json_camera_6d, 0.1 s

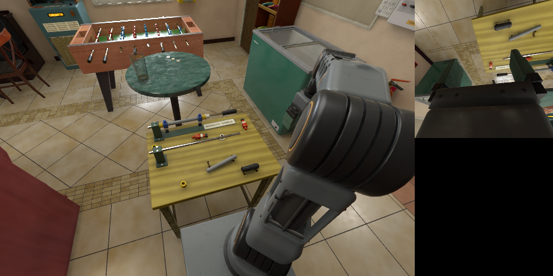R 314 -57 572, 0 66 75, -96 20 -17, 94. Camera 752, 0 -66 -75
{"arm": {"position": [0.314, -0.057, 0.572], "rotation": [0.262, 0.728, -0.633, -0.965, 0.198, -0.172], "gripper": 0.094}}

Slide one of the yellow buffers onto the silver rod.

{"arm": {"position": [0.314, -0.041, 0.591], "rotation": [0.262, 0.728, -0.633, -0.965, 0.198, -0.172], "gripper": 0.094}}
